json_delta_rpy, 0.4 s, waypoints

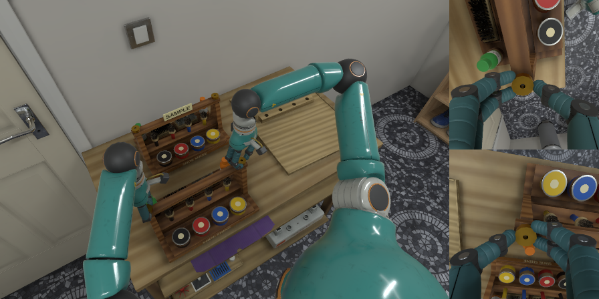R 421 -259 182, 0 0 -100, 31 95 0, 18, tips 0 -18 145, 12 17 146, -12 18 146. L 573 16 181, -1 -1 -100, -74 67 0, 20, tips 0 19 145, 12 -19 147, -12 -17 146. Base. Camera 198 233 924, 31 -53 -79, -87 -49 -1

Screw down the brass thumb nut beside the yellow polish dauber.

{"right": {"position": {"x": 0.1, "y": -0.1, "z": 0.0}, "rotation": {"roll": 0.0, "pitch": 0.0, "yaw": 1.7}, "grip": 0.16, "thumb": {"thumb_x": 0.0, "thumb_y": -1.8, "thumb_z": 0.2}, "index": {"index_x": 0.0, "index_y": 1.8, "index_z": 0.1}, "middle": {"middle_x": 0.0, "middle_y": 1.7, "middle_z": 0.1}}, "left": {"position": {"x": -0.4, "y": -0.5, "z": 0.8}, "rotation": {"roll": 0.0, "pitch": 0.0, "yaw": 1.6}, "grip": 0.18, "thumb": {"thumb_x": 0.0, "thumb_y": 1.9, "thumb_z": 0.2}, "index": {"index_x": 0.0, "index_y": -1.7, "index_z": 0.0}, "middle": {"middle_x": 0.0, "middle_y": -1.7, "middle_z": 0.0}}, "base": {"forward": 0.3, "left": -0.5, "turn_left": 0.0}}
